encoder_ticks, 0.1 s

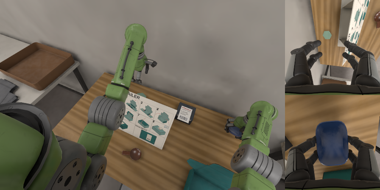R joints 23 18 43 24 32 -101 121, 564 -399 896, 2 -1 -100, -39 -92 0, 63, tips 19 -42 146, 18 37 146, -18 27 145, -18 -25 145. L joints 0 8 81 30 58 -143 49, 595 197 1149, 14 -2 -99, -98 13 -14, 59, tips 19 38 147, 18 -38 146, -18 -37 146, -18 38 147. Torso joints 835. Base. Camera 105 22 1673, 57 19 -80, 31 -95 0
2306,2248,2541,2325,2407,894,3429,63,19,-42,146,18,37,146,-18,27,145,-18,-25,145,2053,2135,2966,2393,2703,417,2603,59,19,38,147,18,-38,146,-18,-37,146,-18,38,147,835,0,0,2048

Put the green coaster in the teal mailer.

2307,2241,2552,2328,2412,883,3422,46,19,-21,143,18,9,140,-18,9,140,-18,-8,141,2053,2131,2970,2394,2703,416,2604,59,19,38,147,18,-38,146,-18,-37,146,-18,38,147,835,0,0,2048
